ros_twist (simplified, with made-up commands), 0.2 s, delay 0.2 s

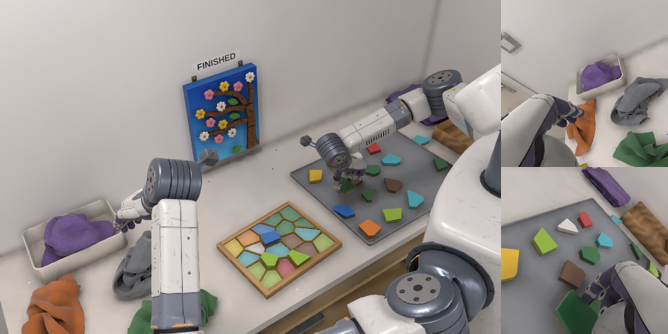R 480 -348 69, 0 0 -100, -9 -100 0, 26, tips 15 18 124, 15 74 125, 6 45 63, -10 42 56, -22 42 51. L 565 284 358, 0 0 -100, -100 0 0, 96, tips 15 12 123, 21 -106 124, 4 -106 125, -12 -107 122, -28 -104 102. Base. Camera 13 650 1028, 49 -59 -63, -79 -61 -5

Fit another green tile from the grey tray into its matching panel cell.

right_twist: {linear: {x: 0.117, y: 0.199, z: -0.001}, angular: {x: 0.03, y: -0.04, z: 0.04}}
right_gripper: {position: 0.011}
right_thumb: {thumb_x: 0.006, thumb_y: 0.000, thumb_z: 0.004}
right_index: {index_x: 0.000, index_y: 0.000, index_z: 0.000}
right_middle: {middle_x: 0.000, middle_y: 0.000, middle_z: 0.000}
right_ring: {ring_x: 0.000, ring_y: 0.000, ring_z: 0.000}
right_little: {little_x: 0.000, little_y: 0.000, little_z: 0.000}
left_twist: {linear: {x: 0.000, y: 0.000, z: 0.000}, angular: {x: 0.00, y: 0.00, z: 0.00}}
left_gripper: {position: 0.096}
left_thumb: {thumb_x: 0.000, thumb_y: 0.000, thumb_z: 0.000}
left_index: {index_x: 0.000, index_y: 0.000, index_z: 0.000}
left_middle: {middle_x: 0.000, middle_y: 0.000, middle_z: 0.000}
left_ring: {ring_x: 0.000, ring_y: 0.000, ring_z: 0.000}
left_little: {little_x: 0.000, little_y: 0.000, little_z: 0.000}
cmd_vel: {linear: {x: 0.000, y: 0.000}, angular: {z: 0.00}}
